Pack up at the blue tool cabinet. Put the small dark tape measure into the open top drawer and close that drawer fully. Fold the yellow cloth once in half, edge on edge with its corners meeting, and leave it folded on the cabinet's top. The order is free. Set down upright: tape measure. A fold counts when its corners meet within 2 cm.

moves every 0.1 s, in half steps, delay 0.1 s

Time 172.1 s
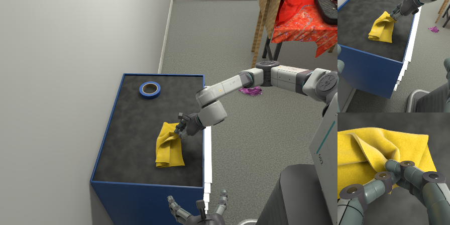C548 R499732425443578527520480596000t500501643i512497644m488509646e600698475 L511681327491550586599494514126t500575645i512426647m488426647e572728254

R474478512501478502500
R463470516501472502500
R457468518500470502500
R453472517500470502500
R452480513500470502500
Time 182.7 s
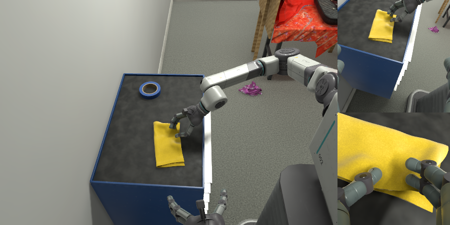C548 R496738431427567485464482592030t500476645i512523647m488523647e622690484 L511681327491550586599494514126t500575645i512426647m488426647e572728254

R499516496
R499508498
hold
hold
Rt500502500i500497500m500497500
R503498497t500504500i500495500m500495500
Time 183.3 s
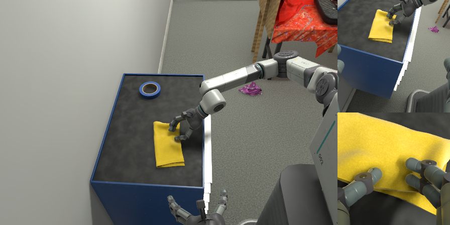C548 R495742431427567485464482592030t500476645i512523647m488523647e621692483 L511681327491550586599494514126t500575645i512426647m488426647e572728254

Rt500504500i500494500m500495500
R501498494t500504500i500494500m500494500
Rt500504501i500494500m500494500
R501496494t500504501i500494500m500494500
R501498494t500505500i500494499m500494499
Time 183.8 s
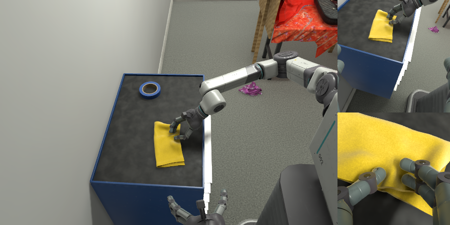C548 R495742431427567485464482592017t500482646i512515647m488517647e621693483 L511681327491550586599494514126t500575645i512426647m488426647e572728254

R501498494t500506500i500494500m500493500
R503498495t500506500i500495500m500493500
R503498495t500506499i500495500
Rt500506500i500494500m500492499
R501498494t500506500i500494500m500491499
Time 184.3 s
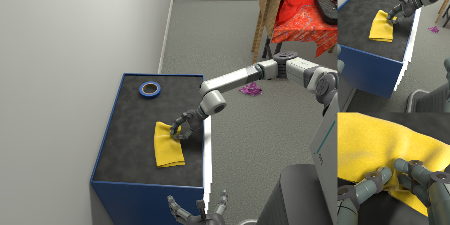C548 R495741430427567485464482592004t500489646i512507647m488512648e621693482 L511681327491550586599494514126t500575645i512426647m488426647e572728254

Rt500506500i500495500m500496499
R503498497i500495500m500497498
R502486499t500515492i500490495m500485493
R504472499t500526484i500481489m500474488
R504464499t500534476i500476484m500468483
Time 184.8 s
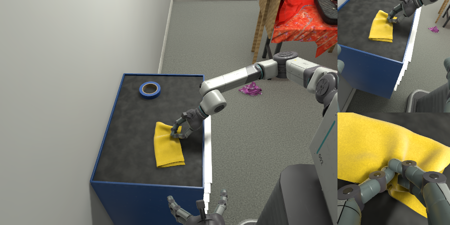C548 R495740429427567485464482592000t500493646i512500646m488510648e621693482 L511681327491550586599494514126t500575645i512426647m488426647e572728254

R505468497t500532478
R502478499
R502490499i500481487
hold
hold
R500510498
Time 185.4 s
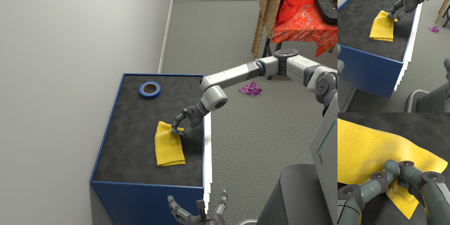C548 R496735429427567485464482592000t500495645i512497644m488508648e621690483 L511681327491550586599494514126t500575645i512426647m488426647e572728254

R500524498
R500530498
R500526498
R500512498
hold
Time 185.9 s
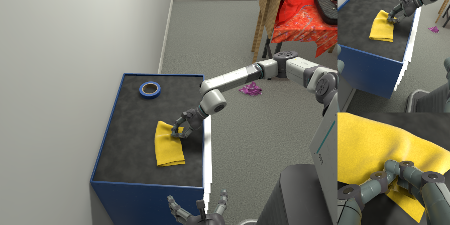C548 R495741429427567485464482592000t500495645i512497644m488508648e621693482 L511681327491550586599494514126t500575645i512426647m488426647e572728254

R502498499
hold
Rt500530479i500481488m500471484
Rt500519487i500492494m500481490
R502498500t500496497i500513501m500502497
R501498502t500479500i500528502m500517499
R501498504t500476501m500519499
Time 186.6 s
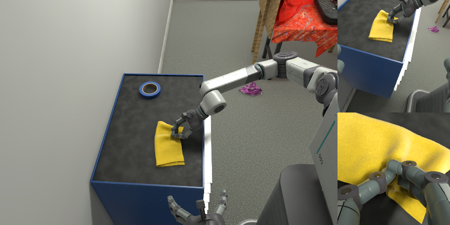C548 R495741430427567485464482592000t500493643i512502644m488510646e621693482 L511681327491550586599494514126t500575645i512426647m488426647e572728254

Rt500476502i500521502m500520500
R501496502t500490501m500515500
R501496502t500496500m500508500
R501498502m500501500
R501498502t500506499i500495499m500495500
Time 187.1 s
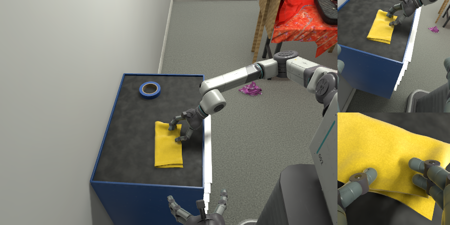C548 R495741431427567485464482592043t500470645i512527647m488532646e621692483 L511681327491550586599494514126t500575645i512426647m488426647e572728254

R501496502t500516496i500487497m500487498
R501496502t500525491i500480494m500480495
R501496502t500522492i500482494m500482495
Rt500510497i500491498m500490498
R502494500t500499503i500499502m500498502
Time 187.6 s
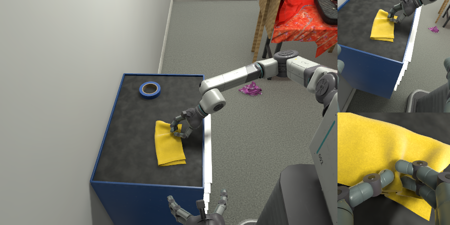C548 R495741432428567485464482592001t500493638i512508641m488514642e621692483 L511681327491550586599494514126t500575645i512426647m488426647e572728254

R501480506t500494504i500503503m500501502
R501464513t500494504i500502503m500502502
R501456515i500502502
R501458515t500497502m500502501
R501464513t500498502i500501501m500502501
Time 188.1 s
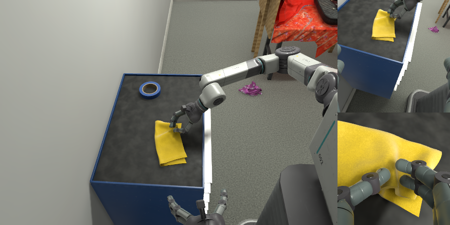C548 R495735435427567485464482592009t500487643i512510645m488515645e622688484 L511681327491550586599494514126t500575645i512426647m488426647e572728254

R502472509t500490502i500511501m500507501
R501482504t500486501i500516501m500511501
Rt500488501m500510501
hold
hold
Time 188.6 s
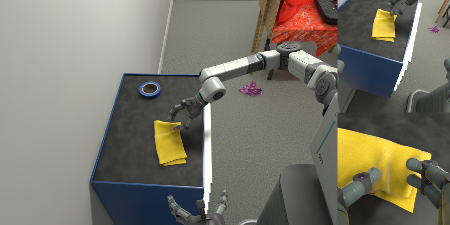C548 R495730437427567485464482592035t500473645i512525646m488525646e623685486 L511681327491550586599494514126t500575645i512426647m488426647e572728254

R503504503508506502500t500503500i500498500m500498500
R506510510514512503500t500507498i500494499m500494499
R506512510514512501500t500502500i500498500m500498500
R504512507510508500500t500508498i500494499m500494499
R503512503506504501500t500498501i500501501m500501501
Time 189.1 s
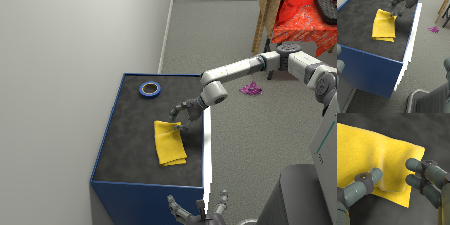C548 R495733439426567496471474592030t500477645i512523646m488523646e622686485 L511681327491550586599494514126t500575645i512426647m488426647e572728254

R503514497t500498501
R503514495
R503514495m500501500
R504512493
R504512493
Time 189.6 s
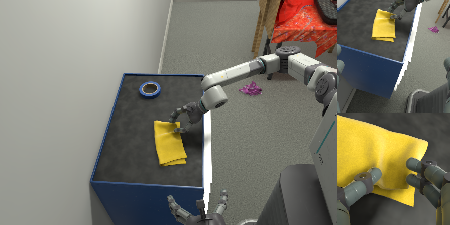C548 R496737439426567497472472592031t500475646i512523647m488523647e622688485 L511681327491550586599494514126t500575645i512426647m488426647e572728254

R502512492
R501510494
R503506497
hold
hold
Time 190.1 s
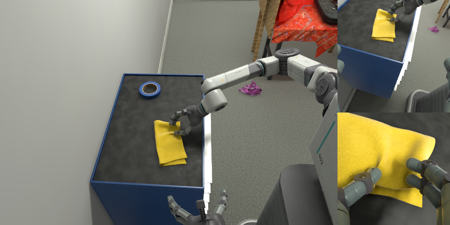C548 R496741438426567497472472592031t500476646i512523647m488524647e622690484 L511681327491550586599494514126t500575645i512426647m488426647e572728254

hold
R503498497504498501500t500505500i500494500m500495500
R501498494508494500500
R502498492510492500500t500505500m500495500
R502496492510492500500t500505500i500494500m500494500
R502496492512490501500t500505500i500494500m500495500
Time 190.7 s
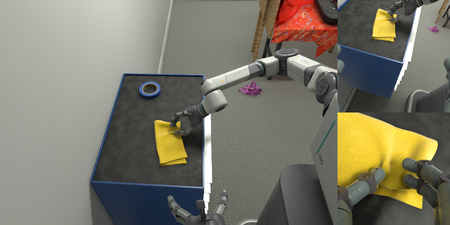C548 R496741437426567498468467589021t500481645i512518647m488519647e621690484 L511681327491550586599494514126t500575645i512426647m488426647e572728254

R504498493512488501500t500505500i500494500m500494500
R504498493512488501500t500505500i500494500m500494500
R504496493514488501500t500504501i500494500m500494500
R502496492514488501500t500504501i500494500m500494500
R503498495512490501500t500505500i500494499m500494499
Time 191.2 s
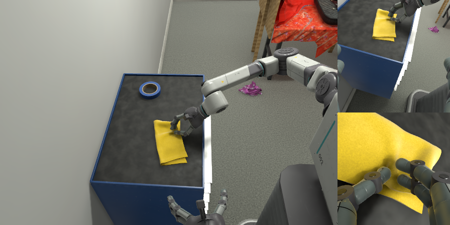C548 R496740435426567498459457580005t500488646i512509647m488511647e621689484 L511681327491550586599494514126t500575645i512426647m488426647e572728254

R503498497508494500500t500506500i500494500m500494500
Rt500506500i500494500m500494500
Rt500505500i500495500m500495500
Rt500502499i500498499m500498499
Rt500514493i500488494m500489495
Rt500526484i500479488m500480489
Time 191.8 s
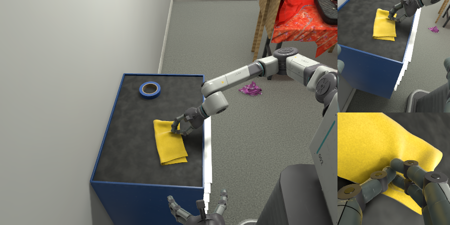C548 R496741435426567498456453577000t500494646i512503647m488504647e620689484 L511681327491550586599494514126t500575645i512426647m488426647e572728254

Rt500532477i500473483m500474484
Ri500474484m500476485
Rt500527480
Rt500522484i500482489m500482489
Rt500517487i500486491m500486491
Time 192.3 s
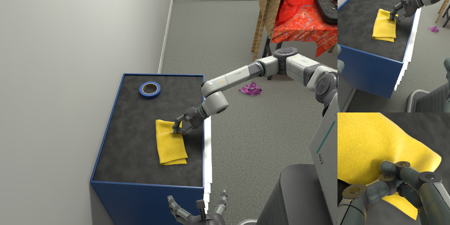C548 R496741435426567498456453577000t500508639i512491641m488493641e620689484 L511681327491550586599494514126t500575645i512426647m488426647e572728254

hold
Rt500518487i500485491m500484491
Rt500517488
Rt500516489
Rt500516488m500484490
hold
Rt500517487
hold
hold
Ri500484489
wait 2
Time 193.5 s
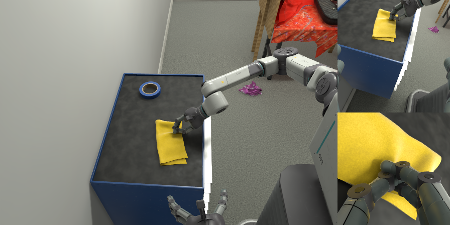C548 R496741435426567498456453577000t500510639i512492642m488493642e620689484 L511681327491550586599494514126t500575645i512426647m488426647e572728254

hold
hold
Ri500485490
Rt500516488
hold
hold
Rt500516487
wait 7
Rt500516488
hold
hold
hold
hold
hold
Rt500516487
hold
hold
hold
hold
hold
hold
Rt500516488
hold
hold
hold
hold
Rt500516487
hold
hold
hold
R501482496506494501500
R499466494510490500500
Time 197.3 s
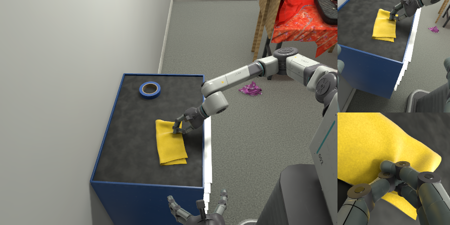C548 R496741435426567498456453577000t500511639i512492642m488493642e620689484 L511681327491550586599494514126t500575645i512426647m488426647e572728254

R499460494512488501500t500516488
R501462494514488501500
R501462496516486502500
R499464496516484500500
R499470496515486499500t500485506i500512504m500511504
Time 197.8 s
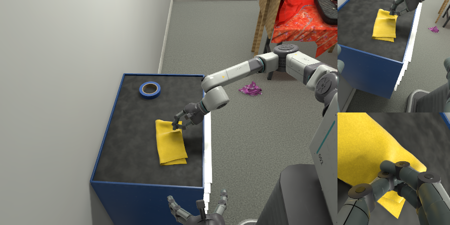C548 R496732434426567498448444565000t500510639i512492642m488493642e619685485 L511681327491550586599494514126t500575645i512426647m488426647e572728254

R501476496512490501500
R503484497i500511504m500510504
R502492499502498500500
Rt500487506m500509504
Ri500510504
